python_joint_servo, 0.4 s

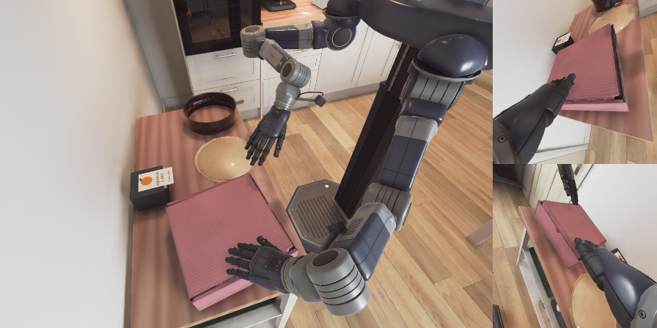R joints 16 84 -90 109 52 -72 62, 415 66 146, 0 0 -100, 82 58 0, 30, tips 56 104 74, 27 143 97, 5 153 102, -18 145 97, -40 123 86. L joints 42 60 -14 53 49 -102 -71, 557 425 118, -2 2 -100, -63 77 3, 29, tips 56 -104 74, 26 -142 99, 4 -153 102, -18 -145 97, -40 -123 85. Torso joints 573. Base. Camera 641 588 694, -16 -66 -74, -96 28 -4
right.servo_j([0.280, 1.473, -1.579, 1.897, 0.912, -1.259, 1.085])
right.gripper.move(0.030)
right.move_thumb(0.056, 0.104, 0.074)
right.move_index(0.027, 0.143, 0.097)
right.move_middle(0.005, 0.153, 0.102)
right.move_ring(-0.018, 0.145, 0.097)
right.move_little(-0.040, 0.123, 0.086)
left.servo_j([0.740, 1.039, -0.245, 0.919, 0.849, -1.783, -1.234])
left.gripper.move(0.029)
left.move_thumb(0.056, -0.104, 0.074)
left.move_index(0.026, -0.142, 0.099)
left.move_middle(0.004, -0.153, 0.102)
left.move_ring(-0.018, -0.145, 0.097)
left.move_little(-0.040, -0.123, 0.085)
torso.move(0.573)
base.move(0.000, 0.000, 0.000)

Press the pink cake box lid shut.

right.servo_j([0.160, 1.457, -1.585, 1.784, 0.893, -1.247, 1.086])
right.move_ring(-0.017, 0.145, 0.097)
left.servo_j([0.741, 1.040, -0.245, 0.915, 0.849, -1.781, -1.236])
left.move_index(0.027, -0.144, 0.096)
left.move_middle(0.004, -0.154, 0.102)
left.move_ring(-0.018, -0.144, 0.098)
left.move_little(-0.040, -0.122, 0.086)
